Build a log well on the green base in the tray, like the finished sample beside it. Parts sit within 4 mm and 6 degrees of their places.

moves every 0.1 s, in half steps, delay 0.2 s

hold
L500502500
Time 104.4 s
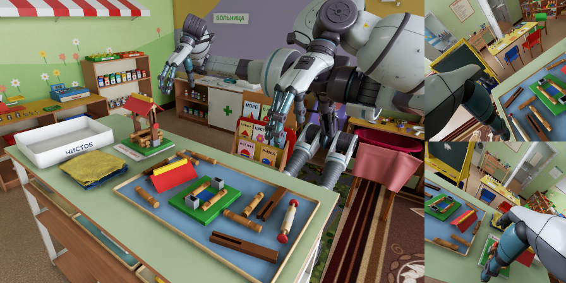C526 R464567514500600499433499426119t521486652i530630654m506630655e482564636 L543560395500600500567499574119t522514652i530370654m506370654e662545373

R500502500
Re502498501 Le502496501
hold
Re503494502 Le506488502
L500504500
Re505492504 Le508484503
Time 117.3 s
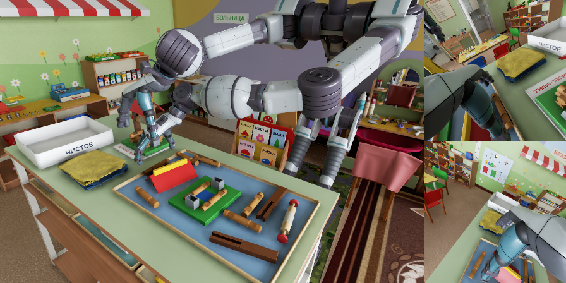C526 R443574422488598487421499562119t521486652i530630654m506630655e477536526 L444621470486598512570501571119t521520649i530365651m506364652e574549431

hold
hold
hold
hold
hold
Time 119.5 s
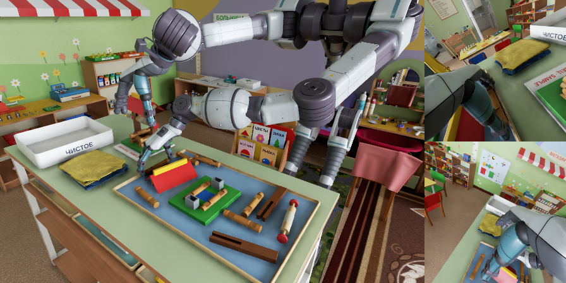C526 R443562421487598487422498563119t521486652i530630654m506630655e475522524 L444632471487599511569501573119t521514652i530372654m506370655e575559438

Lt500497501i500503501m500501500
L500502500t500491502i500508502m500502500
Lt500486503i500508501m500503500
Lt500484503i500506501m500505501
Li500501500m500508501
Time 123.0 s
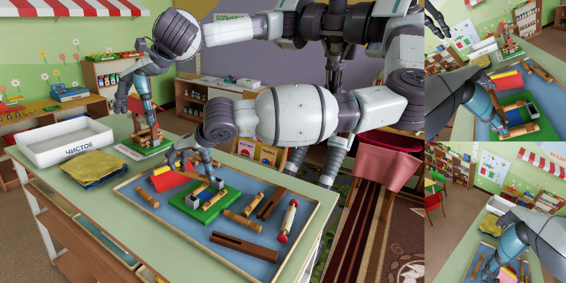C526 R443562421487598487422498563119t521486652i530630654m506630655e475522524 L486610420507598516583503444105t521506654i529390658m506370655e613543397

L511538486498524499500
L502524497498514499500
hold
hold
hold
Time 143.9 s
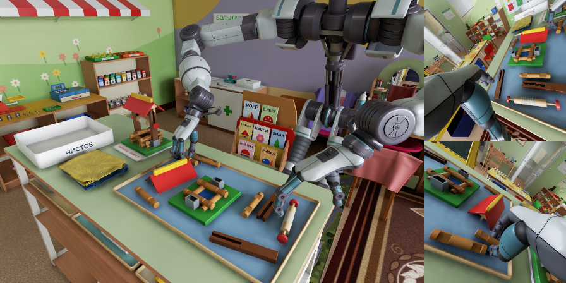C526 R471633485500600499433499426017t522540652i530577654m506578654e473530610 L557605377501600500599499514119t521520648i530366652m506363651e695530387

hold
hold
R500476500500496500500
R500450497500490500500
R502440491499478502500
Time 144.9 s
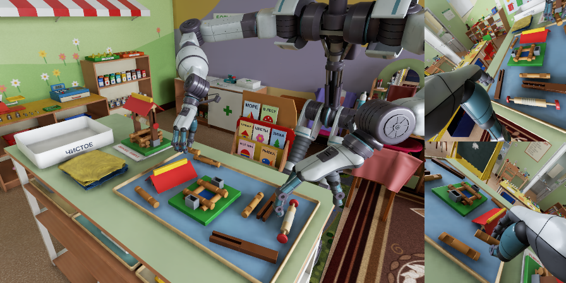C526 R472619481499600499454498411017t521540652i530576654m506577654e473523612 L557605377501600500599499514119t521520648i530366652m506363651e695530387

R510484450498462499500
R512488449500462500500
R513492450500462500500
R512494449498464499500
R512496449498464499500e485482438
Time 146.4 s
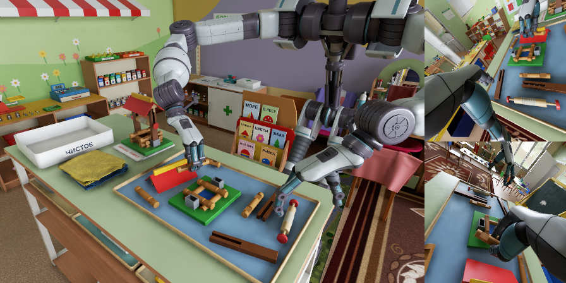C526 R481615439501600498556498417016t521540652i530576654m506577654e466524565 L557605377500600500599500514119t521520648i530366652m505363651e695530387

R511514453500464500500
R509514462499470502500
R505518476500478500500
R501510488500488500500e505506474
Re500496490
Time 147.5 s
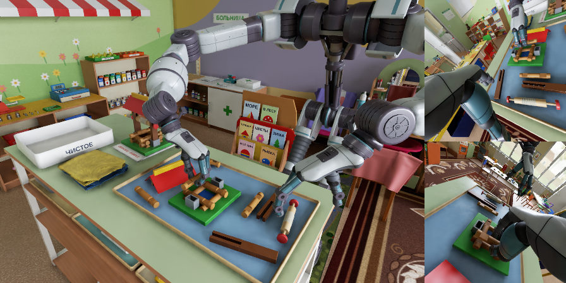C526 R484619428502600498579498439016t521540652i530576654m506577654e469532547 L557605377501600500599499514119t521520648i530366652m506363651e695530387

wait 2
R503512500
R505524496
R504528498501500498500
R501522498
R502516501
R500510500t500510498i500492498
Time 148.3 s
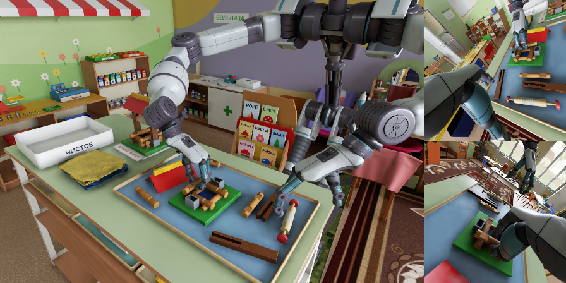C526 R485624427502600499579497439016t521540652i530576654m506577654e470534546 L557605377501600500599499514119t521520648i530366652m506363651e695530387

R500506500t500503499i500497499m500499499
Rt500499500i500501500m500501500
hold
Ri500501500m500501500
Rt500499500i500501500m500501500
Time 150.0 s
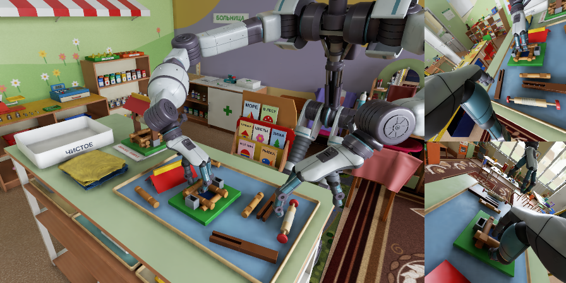C526 R485624427502600499579497438032t521532653i530584654m506585655e470534546 L557605377501600500599499514119t521520648i530366652m506363651e695530387

R532484491502528497500t501489500i500511500m500511500
R536490490502530497500t501488500i500511500m500511500
R537492488502530497500t500488500i500511500m500511500e495472504
R537494488502530497500t500488500i500511500m500511500e496470499
R537496488500528497500t500488500i500511500m500511500e497470498
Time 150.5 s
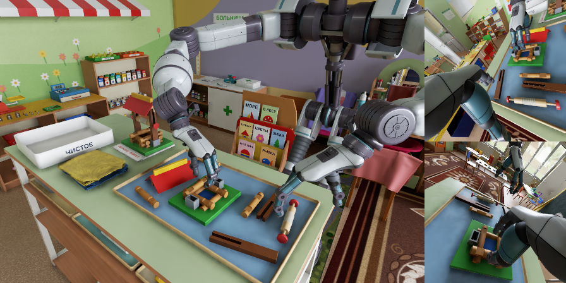C526 R491617426504600500564497423057t521520653i530597655m506597655e468528550 L557605377501600500599499514119t521520648i530366652m506363651e695530387

R538500489500528497500t500488500i500511500m500511500e498472493
R536498490502530497500t500489500i500511500m500511500
R536500490502530497500t500489500i500511500m500511500
R537500488501530496500t500489499i500510500m500511499
R537500491501530496500t500489499m500511500
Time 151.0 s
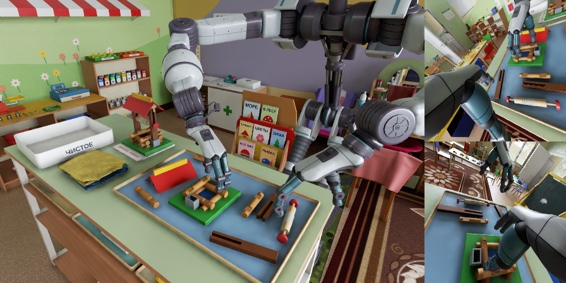C526 R501616422507600500540498408092t521502653i530614655m505614655e467519548 L557605377501600500599499514119t521520648i530366652m506363651e695530387

R537502491502530497500t500489498i500510498m500512499
R538502489500530497500t500489496i500511496m500511497
R537502488500530497500t500492497e503514490
R536504490501530496500e502530497
R536502490500530497500e504544498
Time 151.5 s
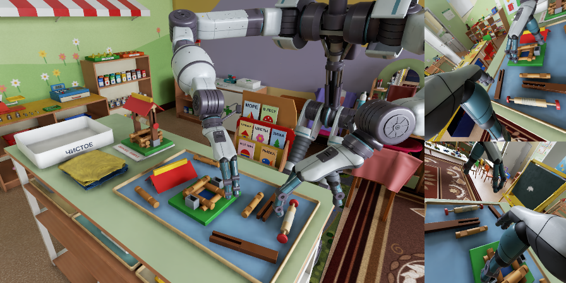C526 R511616419510599499514497401119t521484651i530630653m505632654e468513543 L557605377501600500599499514119t521520648i530366652m505363651e695530387

R536504490500530497500
R536504490500530497500
R536506490498530496500t500501499
R536508490498530496500
R536510490500528497500
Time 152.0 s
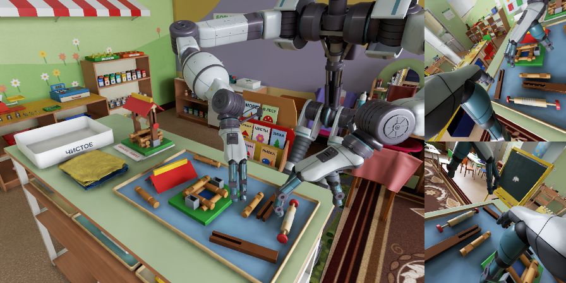C526 R522617416513599495483498401119t521480649i530635651m505635651e469527542 L557605377501600500599499514119t521520648i530366652m506363651e695530387

R536510490498528499500
R532514491498528499500e516538479
R524516495498522499500
R512514497498514499500
R506510499498508499500
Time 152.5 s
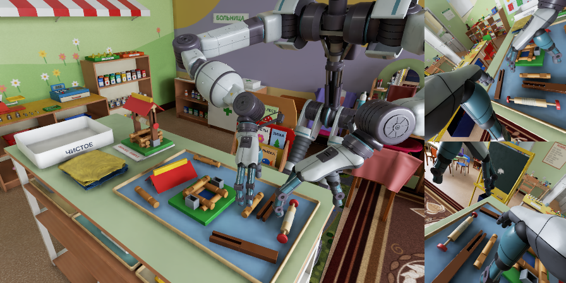C526 R530619413514599491460497408119t521481649i530635651m505635651e473536538 L557605377501600500599499514119t521520648i530366652m506363651e695530387

hold
hold
hold
hold
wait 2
R501516498502498501500
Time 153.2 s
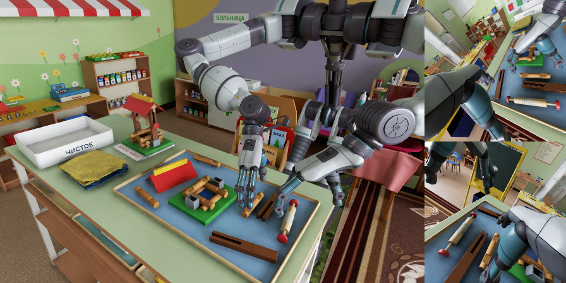C526 R532621413514598489453497412119t521481649i530635651m505635651e474540537 L557605377501600500599499514119t521520648i530366652m506363651e695530387

R501532496
R502542494
R501538496i500499501m500499501e508518493
R503530500t500503503i500495503m500496503e505512496
R501518498m500495503e504508498
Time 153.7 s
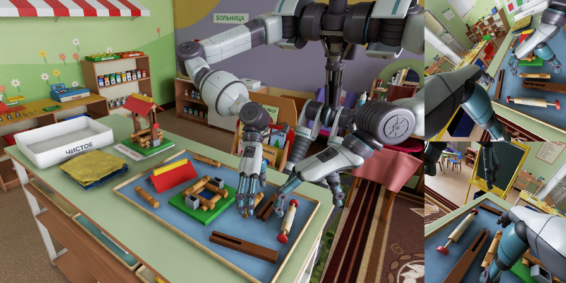C526 R532629412514599490454498411119t521481649i530635651m505635652e476544535 L557605377501600500599499514119t521520648i530366652m506363651e695530387

R503510500t500504503
Rt500504501i500496501
Ri500499500
Rt500504501i500499500m500498500
Ri500499501m500497500
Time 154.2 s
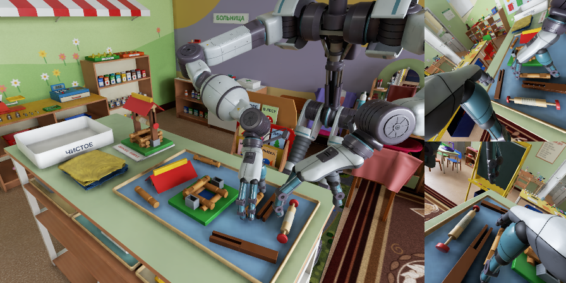C526 R532631412514599490454497411119t521485651i530628654m505630655e476545535 L557605377501600500599499514119t521520648i530366652m506363651e695530387

Rt500505502i500497501m500498500
Ri500496501m500496500
Rt500504501i500496501m500499500
Rt500508502i500494501m500496500
Rt500514503i499492502m500495501
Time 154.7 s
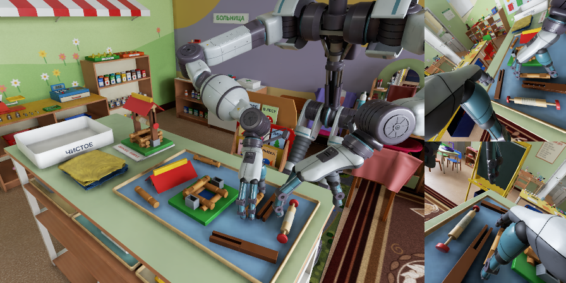C526 R532631412514599490454497411116t522490653i530625655m505628654e476545535 L557605377501600500599499514119t521520648i530366652m506363651e695530387

Rm501494501
Rt499512502i500495501m501492501
Rt498510502i500497500m501490501
R500502500i500498500m500489501
hold
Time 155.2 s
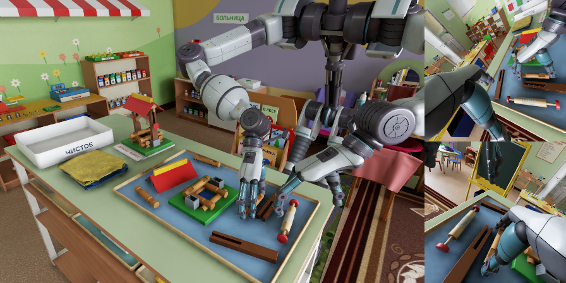C526 R532631412514599490454497411108t522495654i530616657m506631654e476545535 L557605377501600500599499514119t521520648i530366652m506363651e695530387

hold
hold
R497474500
R489448501
R461436505500502503500e481452515
R432446511504506505500e477446523
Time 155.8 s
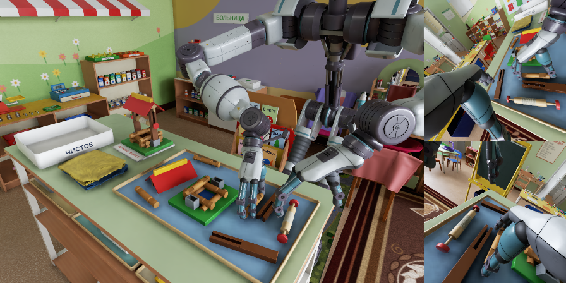C526 R532630412514599490454497411108t522494654i529615657m505630654e476544535 L557605377501600500599499514119t521520648i530366652m506363651e695530387

R414458510504506505500e477452530
R409470511505506504500e481462531
R412482510505506504500e485470529
R420488506504504505500e489476524
R445506506t499509501m501489501e495490516
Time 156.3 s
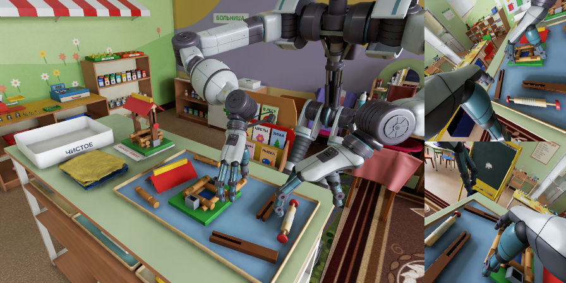C526 R515617414510599492451498413108t521494654i529615657m505630654e471533542 L557605377501600500599499514119t521520648i530366652m506363651e695530387

R466512505500502503500
R484510501
R497506500502502501500
hold
hold
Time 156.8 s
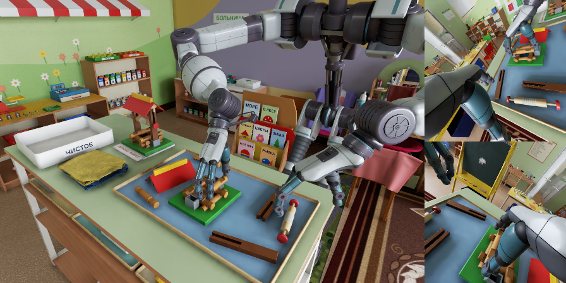C526 R501618416507599493449498414107t521495654i529615657m505630654e469530546 L557605377501600500599499514119t521520648i530366652m506363651e695530387

hold
Rt498509502i500499500m501488502
hold
hold
hold
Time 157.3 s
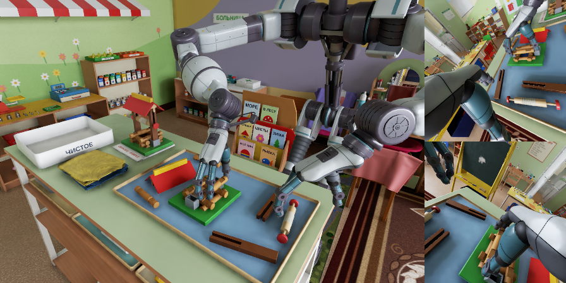C526 R501618416507600494448498415108t521494654i529614657m506629654e469530545 L557605377501600500599499514119t521520648i530366652m506363651e695530387

R500512500
R501524498500498500500
R500530500
R500526500
R500518500
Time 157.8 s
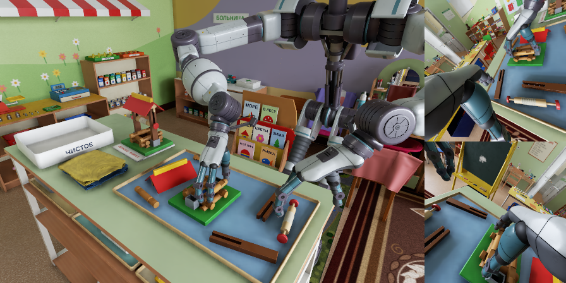C526 R502621416507600494449498414108t521493654i529614657m506629655e470532545 L557605377501600500599499514119t521520648i530366652m506363651e695530387

R500510500t500508502m500492501
R498504499t500503500m500497500
R500504497t500499500m500501500
Ri500501500
Rt500499500i500502500m500501500
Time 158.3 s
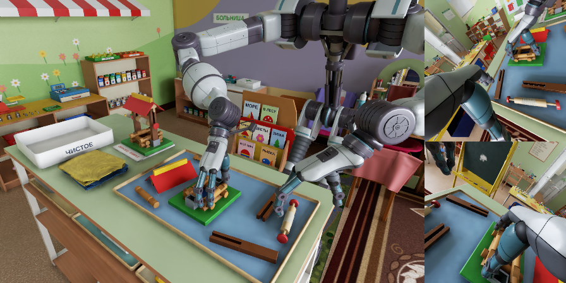C526 R501624416507600494449498414109t521492654i529614657m506630655e470534545 L557605377501600500599499514119t521520648i530366652m506363651e695530387

Rm500501499
Rt500498499i500503500m500503498
Rt500491496i500511497m500507495
Rt500488495i500517495m500509495
Ri500516495m500506497
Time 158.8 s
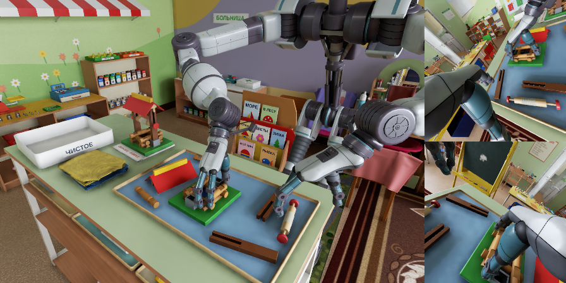C526 R501625415507600494449498414114t521491653i529617657m506633653e471535545 L557605377501600500599499514119t521520648i530366652m506363651e695530387

Rt500495498i500510496m500502499
Ri500505498m500499501
Ri500502498m500497501
R500496500
R497474500500504500500m500498501e494480501
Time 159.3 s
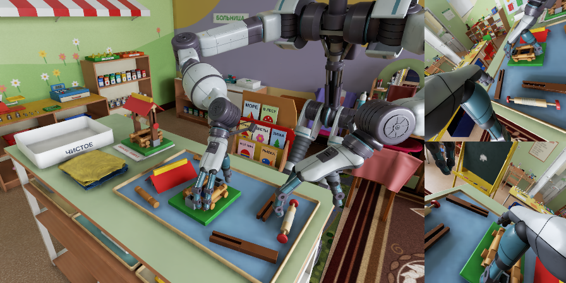C526 R501625415507600494449498414119t521480649i530635651m506639650e471535545 L557605377501600500599499514119t521520648i530366652m506363651e695530387

R492450501500508500500t501501500i500500501e492470504
R478452503498520499500t501504501i500501500e495480506
R465472506498532499500t500507502i500497501m500499500e499496504
R458488506500538497500t500500501i500499500e500506500
R453494502498540499500t500498499e501508496
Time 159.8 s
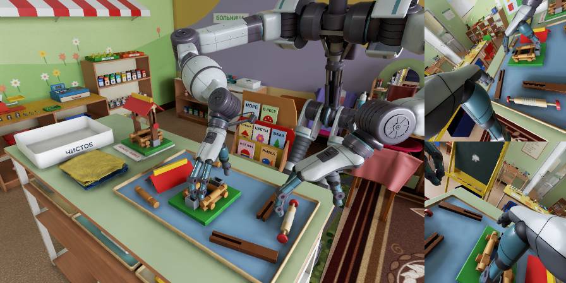C526 R498616416507599492440498420119t522482649i530636650m506637651e469530546 L557605377500600500599500514119t521520648i530366652m505363651e695530387

R450496502500540500500t500497499m500500501
R452498504500540500500
R454498505500540500500
R454500505499538502500
R452500504499538502500e507506485
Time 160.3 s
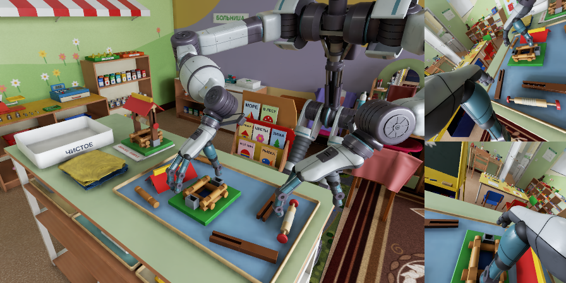C526 R486615417505599489415499447119t521481649i530635650m506636652e470533545 L557605377501600500599499514119t521520648i530366652m505363651e695530387

R452504504497540500500e506504482
R453504502497540500500
R455506503500538500500
R455502503500538500500
R453502502499538502500
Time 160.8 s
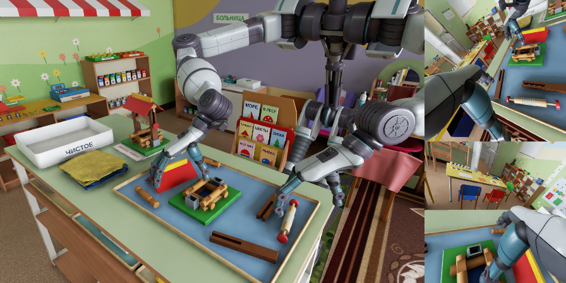C526 R471615418501599485401499484119t521481649i530635650m506636652e472536540 L557605377501600500599499514119t521520648i530366652m506363651e695530387

R454506505499540502500e511508473
R452506504499540502500e510506470
R453504502499538502500e513508470
R455508503499538502500e514512468
R453506502499538502500
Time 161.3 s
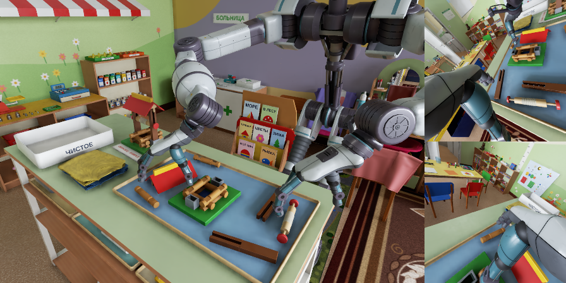C526 R460616419496599484402499517119t521481649i530635650m506636652e474538535 L557605377501600500599499514119t521520648i530366652m506363651e695530387

R455510503499538502500
R455512503500540503500
R459514501500538503500
R469518501500532503500
R479516501499524502500e513506473
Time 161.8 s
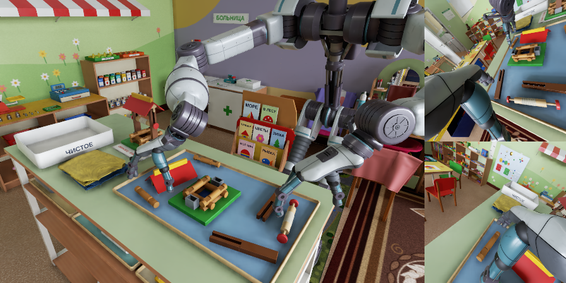C526 R447619420490598486414499551119t521481649i530635650m506636652e478541527 L557605377501600500599499514119t521520648i530366652m506363651e695530387

R490510500
hold
R499500502502500501500
hold
R500500500500500500500
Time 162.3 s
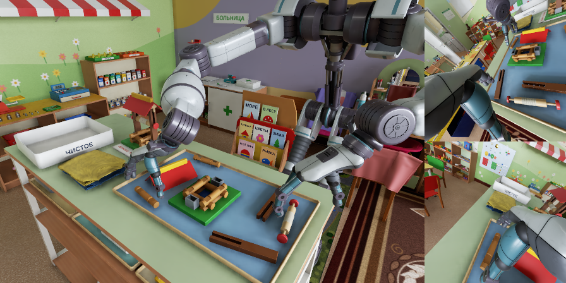C526 R443621421487598487422498563119t521481649i530635650m506636652e481543521 L557605377501600500599499514119t521520648i530366652m506363651e695530387

hold
hold
R499516502
R498532503
R498542503
R497538500t500501501i500500501m500497501
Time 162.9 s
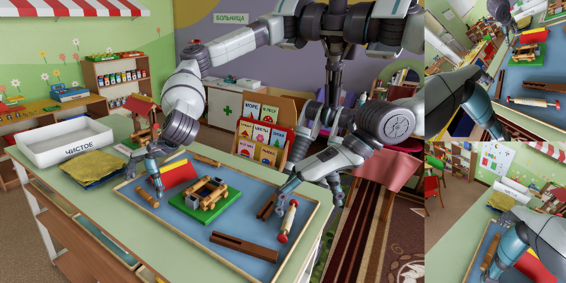C526 R443623421487598487422498563119t521481649i530635650m506636652e481544521 L557605377501600500599500514119t521520648i530366652m506363651e695530387

R500530497t500505503i500496503m500494503
R500520497i500495503
R498508499t500504501i500496501m500499500
Rt500508502i500493502m500497500
Rt500501500i500499500m500499500
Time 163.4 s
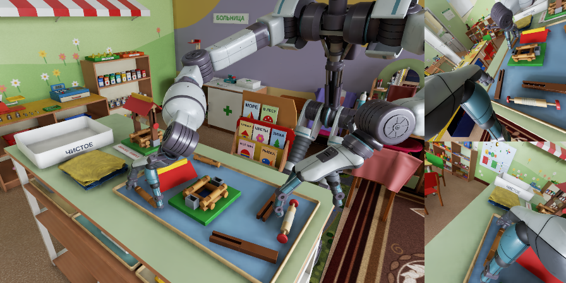C526 R443631421487598487422498563119t521485651i530632653m506631654e484548520 L557605377501600500599499514119t521520648i530366652m506363651e695530387

Rt500501501i501500500m500496501
hold
Rt500502501i500502499
Rt500501501i500504499
Rt500503501i500502499
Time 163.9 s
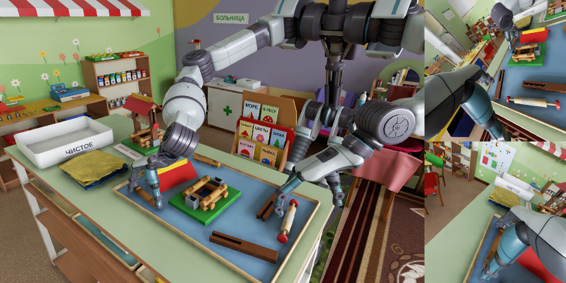C526 R442632421487598487422498563117t521488652i530623656m506628654e484549520 L557605377501600500599499514119t521520648i530366652m506363651e695530387

Rt500506501i500503499
Rt500511503i500498501m500496501
Rt500516503i500496501m500494501
R500502500m500492501
Rt500513503
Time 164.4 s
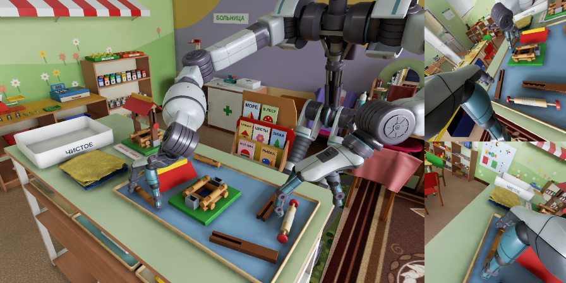C526 R443631421487598487422498563113t522492653i530622656m506629654e484549520 L557605377501600500599499514119t521520648i530366652m506363651e695530387

Rt499512503
Rt499511503
Rt498511502
hold
hold
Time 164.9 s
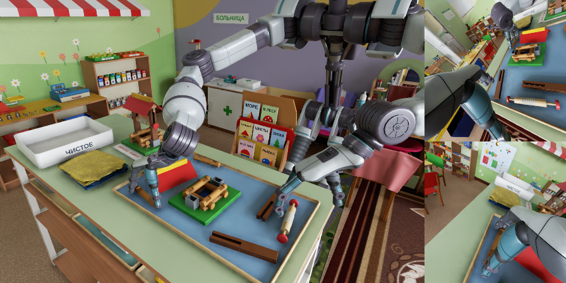C526 R443631421488598487422499563110t522493654i530618657m505630654e484549520 L557605377501600500599499514119t521520648i530366652m506363651e695530387

R504474501e491482506
R516446499498498503500e482472514
R545434494495496506500t499509502m501490501e483474519
R580450491492494507500e489490514
R597460486490492510500e496498509
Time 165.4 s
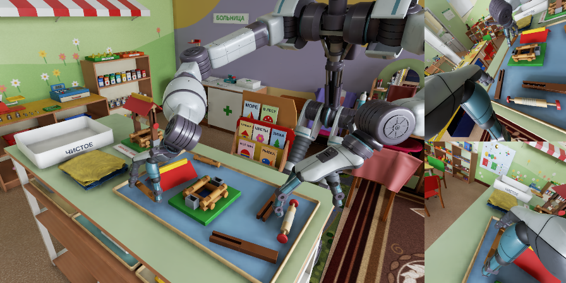C526 R445624420486598486422498562109t521495654i530618657m505630654e482545522 L557605377501600500599500514119t521520648i530366652m505363651e695530387

R601468484490492510500e502502501
R603474483491492508500e506504492
R603480483490494507500e508508486
R598486484490494507500e513512483
R588492487492494507500e515514481
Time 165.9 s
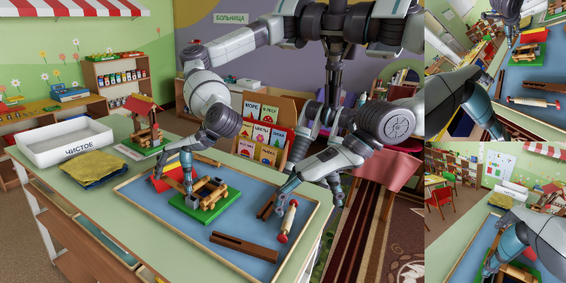C526 R470615416479595476418496557110t521494654i530618657m505630654e481545523 L557605377501600500599499514119t521520648i530366652m506363651e695530387

R566502490494494505500e515514484
R542514494496496502500e510516490
R518510496e505508496
Re501502498
hold
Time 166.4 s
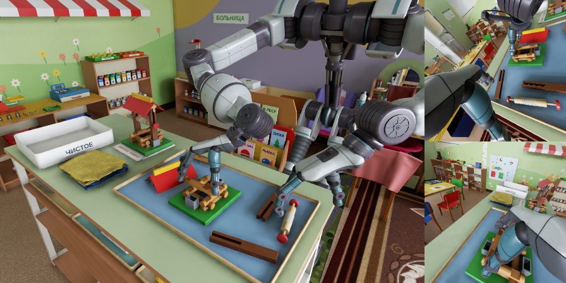C526 R488614413475592468416495554110t521494654i530618657m505630654e484548519 L557605377500600500599500514119t521520648i530366652m505363651e695530387

hold
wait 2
Rt498509501m501489501
hold
hold
R500512500500502500500
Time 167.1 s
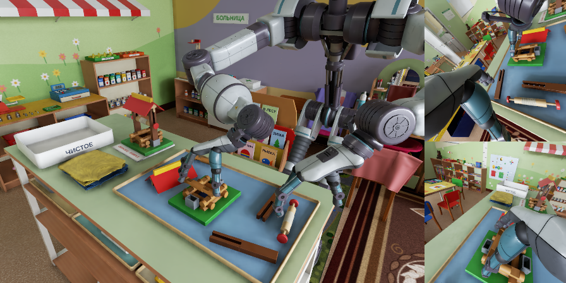C526 R488615413475592469416496554110t521494654i530618657m505630654e484548519 L557605377501600500599499514119t521520648i530366652m506363651e695530387

R500522500499504502500
R500528500
R500522500t499510502i500499500m501489501 L500500500
R500516500
R500510500t500507502m500492501
